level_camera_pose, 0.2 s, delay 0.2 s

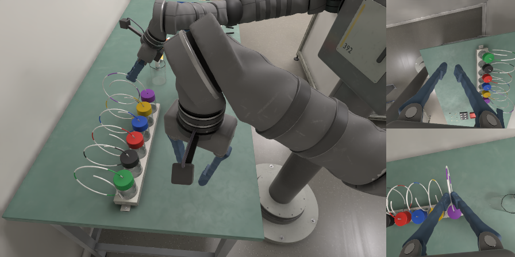R -196 506 651, -53 85 4, 7 0 100, 2. L 19 398 219, 0 100 0, -91 0 41, 20. Camera 1490, 3 77 64, 100 -3 0
R451626413447585504507500600002 L505599305500600500409500541020

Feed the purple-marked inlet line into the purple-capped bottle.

R452629413447585504507500600000
